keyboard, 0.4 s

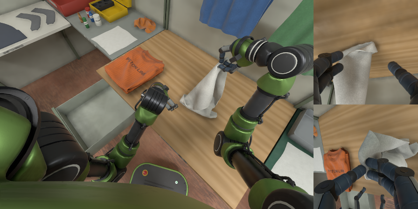R 262 396 418, -10 85 51, 57 47 -67, 0, tips 0 -8 142, 12 8 145, -12 9 145. L 64 586 368, 46 85 27, -41 -7 91, 75, tips 0 47 145, 12 -46 147, -12 -46 147. Base. Head 15 60. Camera 1557, 0 87 50, 100 0 0

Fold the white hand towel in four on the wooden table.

L> d36 f2 s4 i2 q3 l6 z14 thumb 0 6 0 index 0 -4 0 middle 0 -4 0
